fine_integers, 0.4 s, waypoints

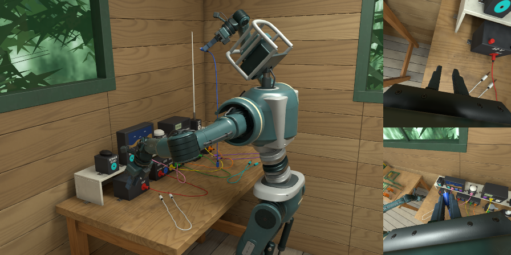R 353 -59 1495, 66 43 -61, 54 -84 0, 12. L 435 402 978, 50 0 -87, 1 -100 0, 27. Base. Camera -493 1345 1559, 53 -80 -26, -84 -55 -3
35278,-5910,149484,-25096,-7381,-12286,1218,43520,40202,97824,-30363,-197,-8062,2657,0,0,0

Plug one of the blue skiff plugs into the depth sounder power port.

35273,-5916,149492,-25097,-7380,-12285,0,43520,40202,97828,-30363,-197,-8063,2657,0,-4,0
